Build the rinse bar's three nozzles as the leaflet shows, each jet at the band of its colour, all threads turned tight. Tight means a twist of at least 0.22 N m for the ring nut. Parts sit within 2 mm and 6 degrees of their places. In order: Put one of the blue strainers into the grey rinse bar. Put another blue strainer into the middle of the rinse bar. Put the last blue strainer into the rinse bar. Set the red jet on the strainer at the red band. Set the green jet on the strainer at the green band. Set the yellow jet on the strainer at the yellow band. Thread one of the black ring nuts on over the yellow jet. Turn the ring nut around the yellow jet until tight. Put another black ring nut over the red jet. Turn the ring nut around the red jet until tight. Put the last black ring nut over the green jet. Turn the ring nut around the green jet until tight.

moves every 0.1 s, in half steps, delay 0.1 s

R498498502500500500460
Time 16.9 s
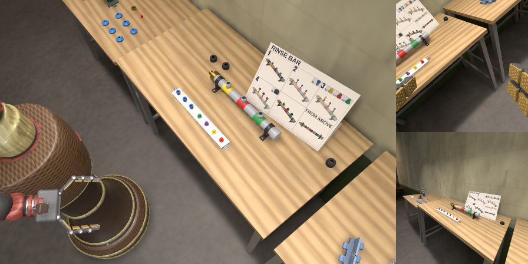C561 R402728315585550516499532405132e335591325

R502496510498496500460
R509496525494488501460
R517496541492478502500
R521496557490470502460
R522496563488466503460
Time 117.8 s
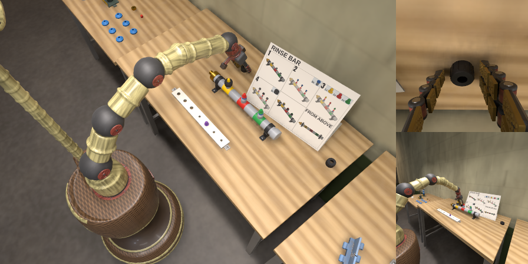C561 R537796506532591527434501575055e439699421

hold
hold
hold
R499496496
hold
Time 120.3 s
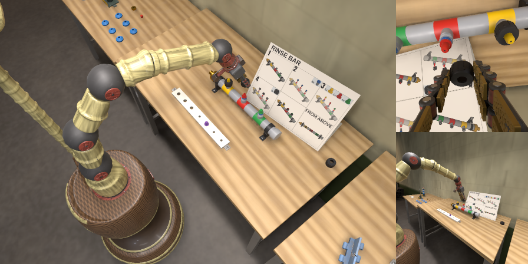C561 R530758449537590521452500587036e414668386

R496500474
hold
Re514494507
hold
hold
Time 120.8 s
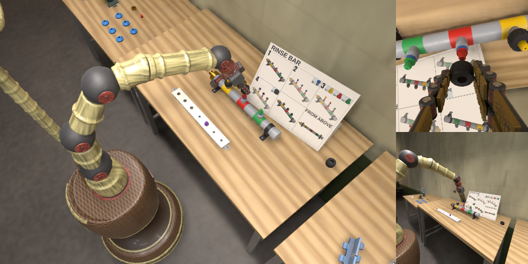C561 R529758445538590520454500589036e413666385

R498514498500500500500
R496530499
R496538499
R498534498
R498532498
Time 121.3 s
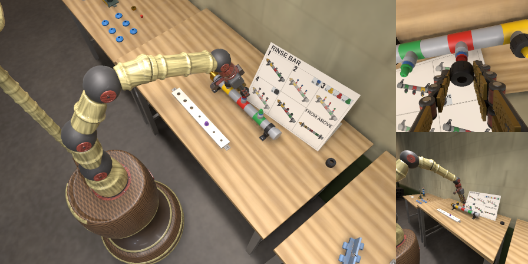C561 R529765445538591519454500589036e415668386

R500532498
R500526498
R500520498
R498508498
hold
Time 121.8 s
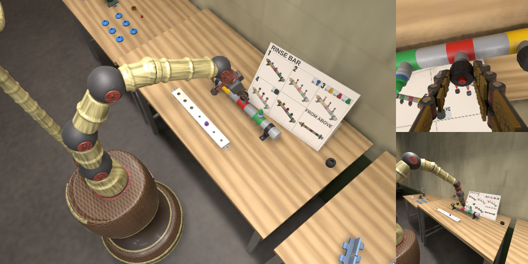C561 R529772445538591519454500589036e416669387

hold
R497498497500500500514
hold
hold
hold
hold
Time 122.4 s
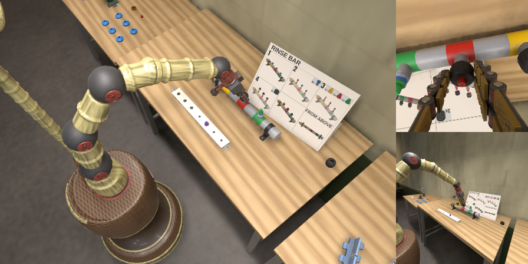C561 R529773445538591519454500589043e416669386

hold
R500496500499500504500
R500496500496500509500
R502498500493500514500
R502498500490500521500
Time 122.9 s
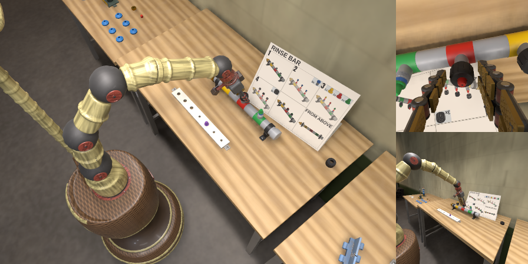C561 R529772445535592518454500589050e418670387

R504498501487500525500
R504498501485500526500
R502500502485500526500
R502498500487500525500
R502496500489500523500
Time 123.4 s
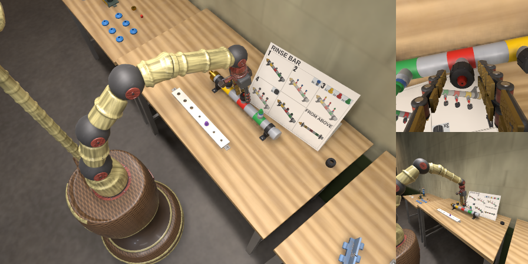C561 R530773446514599507454501589050e430676394

R502498500492500518500
R500498500494500511500
hold
hold
R497496497500500500500
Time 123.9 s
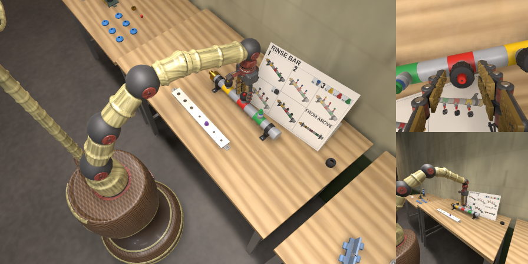C561 R531773446500600500454500589050e439683398

hold
hold
hold
hold
R498496500
hold
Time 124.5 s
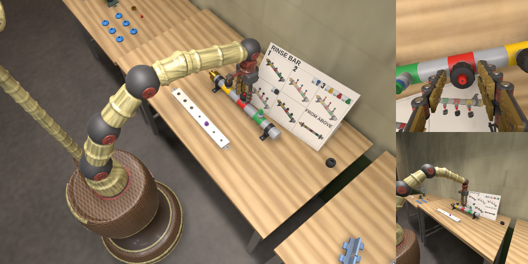C561 R531773446500600500454500589050e439683398

R498498500
hold
hold
R500496498500500500475
hold
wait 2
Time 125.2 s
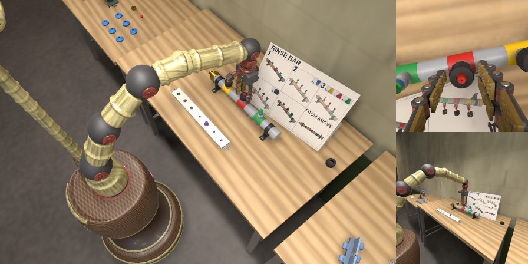C561 R531773446500600500454500589050e439683398

hold
hold
hold
hold
hold
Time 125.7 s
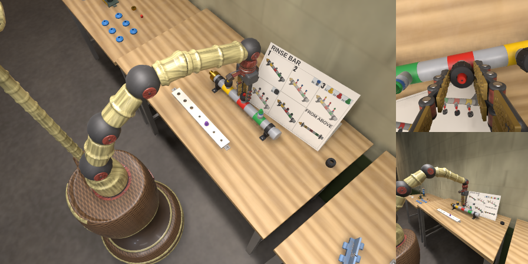C561 R531773446500600500454500589037e439683398

hold
R498496500500508500500
R498498498500546500500
R498500498502588500500
R498500498500610500500
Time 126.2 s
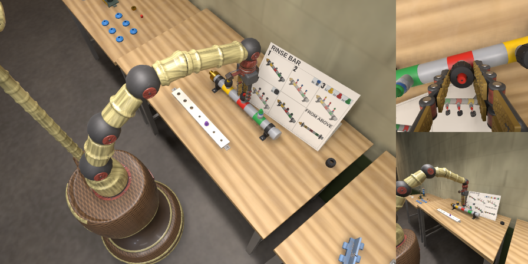C561 R531773446500600500474500597036e439683398

R498500500500614500500
R496500501502614500500
R496500501500614500500
R498500500500614500500
R498500502500614500500
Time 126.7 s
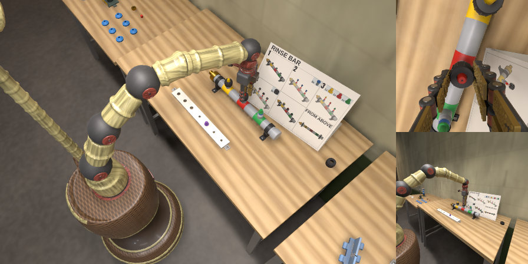C561 R531773446500600500563500578036e439683398

R498500502500614500500
R498500502500614500500
R498500502500614500500
R498500502500614500500
R500500502500614500500
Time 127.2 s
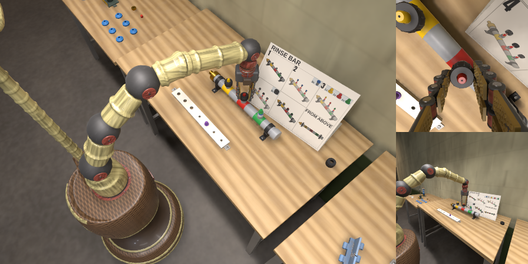C561 R531773446500600500599500485036e439683398

R500500502500608500514
R500500502500568500500
R500500502500526500500
hold
hold
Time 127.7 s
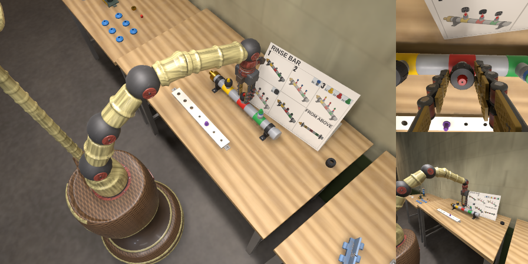C561 R531774446500600500564500423043e439683399

hold
R497494497500492498500
R500496498500454500500
R500498498500412500500
R500498498500390500500
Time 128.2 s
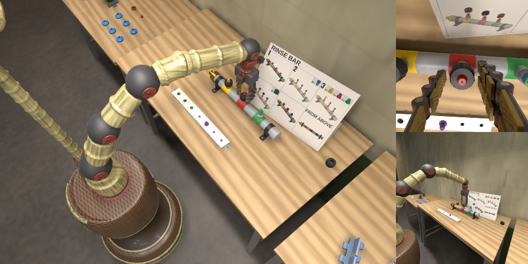C561 R531773446500600500574500433050e439683398

R498496498500386500500
R498494498500386500500
R498496498500386500500
R498498498500386500500
R498498498500386500500
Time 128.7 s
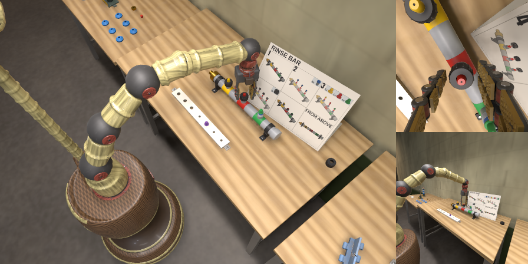C561 R531773446500600500592500538050e439683398

R500496498500386500500
R500496498500386500500
R498496498500386500500
R498498498500386500500
R498496498500386500500
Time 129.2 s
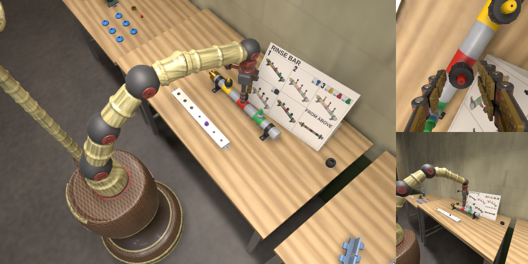C561 R531773446500600500524500597050e439683398

R500498498500386500500
R500496498500386500500
R500496498500386500500
R498496498500386500500
R498498498500386500500
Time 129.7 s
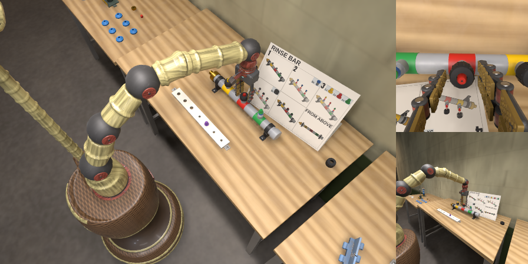C561 R531773446500600500428500569050e439683398

R498496498500386500500
R498496498500386500500
R498496498500386498500
R498496498500386498500
R498496498500386500500
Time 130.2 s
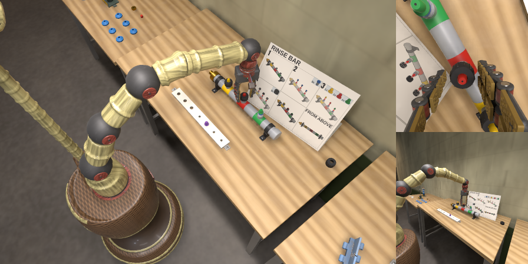C561 R531773446500600500404500472050e439683398

R500498498500386500500
R500498498500386500500
R498496498500386500500
R498496498500386500500
R498496498500394500500
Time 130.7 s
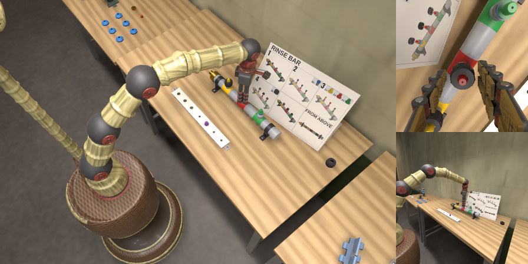C561 R531773446500600500476500403050e439683398

R498496498500434500500
R498496498500476500500
hold
hold
R500496498502500500475
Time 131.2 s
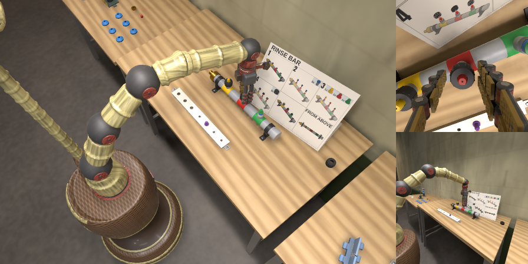C561 R531773446500600500526500403050e439683398

hold
R498498498500500500500
R498498498
hold
hold
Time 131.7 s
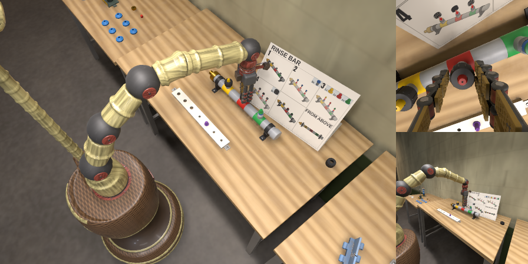C561 R531773446500600500526500403037e439683398

hold
hold
hold
hold
R498496498500508500500
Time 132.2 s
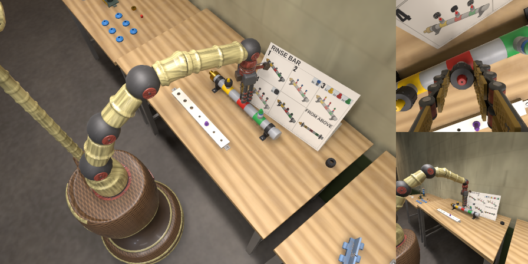C561 R531773446500600500526500403036e439683398

R498496498500546500500
R498496498500588500500
R498496498500610500500
R498496498500614500500
R498496500500614500500
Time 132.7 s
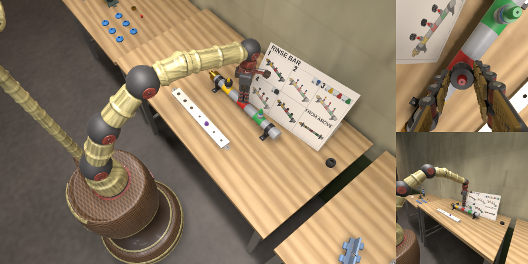C561 R531773446500600500463500407036e439683398

R498496500500614500500
R498496500500614500500
R498496500500614500500
R498496500500614500500
R500496500500614500500
